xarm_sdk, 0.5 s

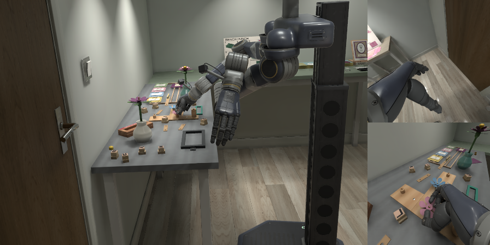R 571 -330 28, 50 21 -84, 39 -92 0, 11, tips 17 28 107, 17 65 108, 6 43 74, -10 40 66, -21 39 59. L 283 384 189, 30 -2 -96, 9 -99 4, 96, tips 15 12 123, 21 -106 124, 4 -106 125, -13 -107 122, -28 -104 102. Base. Camera 151 1458 589, 20 -93 -32, -98 -19 -6
right.set_servo_cartesian([571.5, -329.6, 27.6, 179.9, -33.1, 22.8])
right.set_gripper_position(97)
right.move_thumb(17.4, 28.3, 106.5)
right.move_index(17.5, 65.1, 108.0)
right.move_middle(6.2, 43.3, 74.0)
right.move_ring(-9.8, 40.3, 66.1)
right.move_little(-21.5, 39.2, 59.4)
left.set_servo_cartesian([282.9, 384.0, 188.6, 177.3, -17.0, 6.1])
left.set_gripper_position(850)
left.move_thumb(15.0, 12.0, 123.1)
left.move_index(21.1, -105.6, 124.2)
left.move_middle(4.0, -106.2, 125.3)
left.move_ring(-12.6, -106.9, 121.5)
left.move_little(-28.1, -104.4, 102.2)
base.move(0.0, 0.0, 0.0)

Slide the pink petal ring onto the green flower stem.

right.set_servo_cartesian([571.9, -329.4, 22.1, 179.9, -33.1, 22.8])
right.set_gripper_position(94)
right.move_thumb(18.1, 28.2, 106.4)
right.move_index(17.5, 64.9, 107.9)
right.move_middle(6.2, 43.4, 73.7)
right.move_ring(-9.8, 40.4, 65.9)
right.move_little(-21.0, 39.0, 59.4)
left.set_servo_cartesian([282.9, 384.1, 188.5, 177.3, -17.0, 6.1])
